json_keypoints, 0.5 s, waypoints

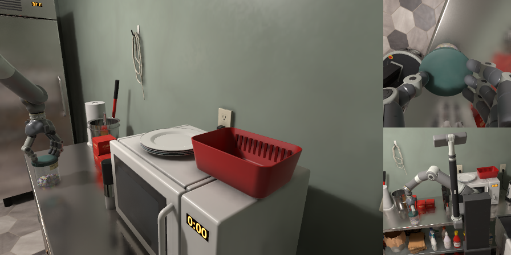R 324 592 1056, 0 1 -100, 93 37 0, 65, tips 0 -46 175, 30 42 178, 0 42 177, -30 42 177. Camera 231 -624 1502, 60 74 -29, 78 -63 1
{"arm": {"points": [324.0, 590.6, 1175.8, 284.7, 575.9, 1055.6, 363.7, 607.3, 1056.0], "thumb": [0.0, -45.9, 175.4], "index": [30.3, 42.1, 177.6], "middle": [0.0, 42.4, 177.4], "ring": [-30.3, 41.9, 177.2]}}

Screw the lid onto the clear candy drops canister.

{"arm": {"points": [323.9, 590.2, 1155.8, 282.0, 576.1, 1035.9, 364.9, 604.7, 1035.7], "thumb": [0.0, -45.8, 176.1], "index": [30.3, 44.9, 178.6], "middle": [0.0, 45.4, 178.4], "ring": [-30.3, 46.5, 179.2]}}
